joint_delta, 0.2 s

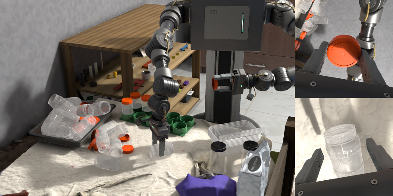R joints 83 8 -129 37 -59 23 9, 672 -261 41, 2 -5 -100, -86 -50 0, 76. L joints 63 37 -98 115 14 0 166, 476 -32 268, 24 -97 0, 26 6 96, 54. Torso joints 496. Base. Camera 1963 1 923, -88 -20 -44, -20 98 -5

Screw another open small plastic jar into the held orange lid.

R483489489470512511495500 L500500500500500500500490 B500500500
